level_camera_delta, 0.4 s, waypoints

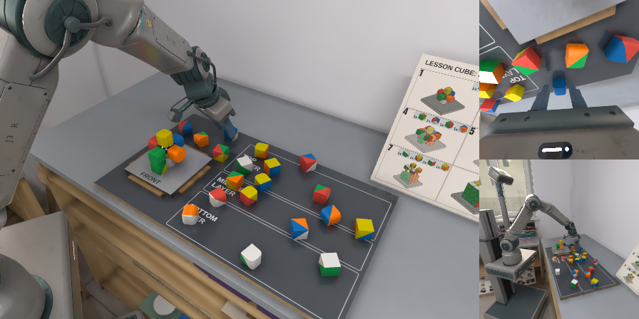R -34 519 731, 31 91 27, -65 0 76, 39. Camera 1351, 0 65 76, 100 -1 0

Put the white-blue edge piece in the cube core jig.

R500524500
